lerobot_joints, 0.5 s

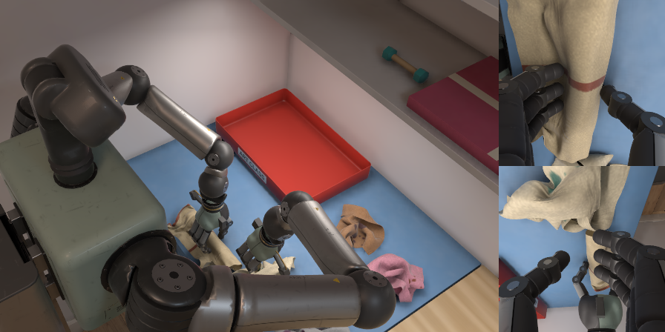R joints 71 29 -98 106 -58 -15 -18, 429 1 122, 0 34 -94, -100 3 1, 26, tips 0 -23 145, 23 21 147, 0 21 146, -23 21 147. L joints 64 37 -104 99 -66 -22 -29, 403 177 20, -6 0 -100, 100 1 -6, 40, tips 0 30 145, 23 -28 146, 0 -28 146, -23 -28 146. Torso joints 872. Base. Camera -90 -664 1349, 41 55 -73, 81 -59 1
{"right_j1.pos": 71.2, "right_j2.pos": 28.5, "right_j3.pos": -98.3, "right_j4.pos": 105.9, "right_j5.pos": -57.7, "right_j6.pos": -14.9, "right_j7.pos": -17.7, "right_grip.pos": 20, "right_thumb_x.pos": 0.0, "right_thumb_y.pos": -22.7, "right_thumb_z.pos": 144.8, "right_index_x.pos": 23.0, "right_index_y.pos": 20.7, "right_index_z.pos": 146.6, "right_middle_x.pos": 0.0, "right_middle_y.pos": 20.8, "right_middle_z.pos": 146.3, "right_ring_x.pos": -23.0, "right_ring_y.pos": 20.5, "right_ring_z.pos": 146.6, "left_j1.pos": 64.3, "left_j2.pos": 36.6, "left_j3.pos": -103.6, "left_j4.pos": 99.2, "left_j5.pos": -65.7, "left_j6.pos": -22.0, "left_j7.pos": -29.3, "left_grip.pos": 32, "left_thumb_x.pos": 0.0, "left_thumb_y.pos": 29.7, "left_thumb_z.pos": 145.1, "left_index_x.pos": 23.0, "left_index_y.pos": -27.8, "left_index_z.pos": 146.4, "left_middle_x.pos": 0.0, "left_middle_y.pos": -27.8, "left_middle_z.pos": 146.4, "left_ring_x.pos": -23.0, "left_ring_y.pos": -27.9, "left_ring_z.pos": 146.5, "t1.pos": 871.6, "forward.pos": 0.0, "left.pos": 0.0, "turn_left.pos": 0.0}

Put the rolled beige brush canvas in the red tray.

{"right_j1.pos": 71.2, "right_j2.pos": 28.5, "right_j3.pos": -98.3, "right_j4.pos": 105.9, "right_j5.pos": -57.7, "right_j6.pos": -14.9, "right_j7.pos": -17.7, "right_grip.pos": 21, "right_thumb_x.pos": 0.0, "right_thumb_y.pos": -23.7, "right_thumb_z.pos": 144.8, "right_index_x.pos": 23.0, "right_index_y.pos": 20.8, "right_index_z.pos": 146.4, "right_middle_x.pos": 0.0, "right_middle_y.pos": 20.7, "right_middle_z.pos": 146.4, "right_ring_x.pos": -23.0, "right_ring_y.pos": 20.5, "right_ring_z.pos": 146.1, "left_j1.pos": 63.9, "left_j2.pos": 36.5, "left_j3.pos": -103.7, "left_j4.pos": 98.8, "left_j5.pos": -65.3, "left_j6.pos": -22.2, "left_j7.pos": -29.7, "left_grip.pos": 10, "left_thumb_x.pos": 0.0, "left_thumb_y.pos": 19.9, "left_thumb_z.pos": 145.2, "left_index_x.pos": 23.0, "left_index_y.pos": -20.4, "left_index_z.pos": 146.4, "left_middle_x.pos": 0.0, "left_middle_y.pos": -20.4, "left_middle_z.pos": 146.4, "left_ring_x.pos": -23.0, "left_ring_y.pos": -18.5, "left_ring_z.pos": 146.5, "t1.pos": 871.5, "forward.pos": 0.0, "left.pos": -0.2, "turn_left.pos": 0.0}
